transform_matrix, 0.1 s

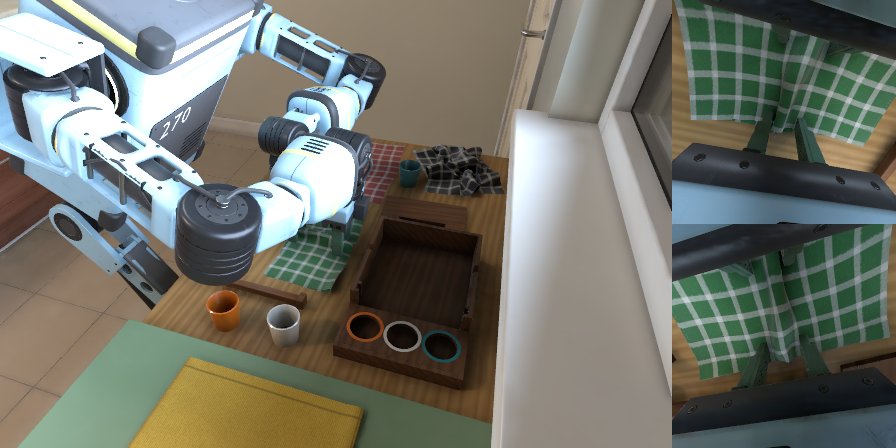R 441 -49 14, -3 0 -100, 1 100 0, 42. L 341 -43 14, 5 0 -100, -1 -100 0, 32. Base. Camera 651 -705 605, -25 74 -62, 95 32 0
right matrix: -0.999 0.014 -0.035 0.441 0.014 1.000 0.005 -0.049 0.035 0.004 -0.999 0.014; gripper: 0.042
left matrix: 0.999 -0.009 0.053 0.341 -0.009 -1.000 -0.002 -0.043 0.053 0.002 -0.999 0.014; gripper: 0.032
base: 0.000 0.000 0.000

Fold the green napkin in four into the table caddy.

right matrix: -0.999 0.014 -0.037 0.440 0.013 1.000 0.013 -0.050 0.037 0.012 -0.999 0.010; gripper: 0.033
left matrix: 0.998 -0.009 0.056 0.342 -0.009 -1.000 -0.011 -0.043 0.056 0.010 -0.998 0.010; gripper: 0.022
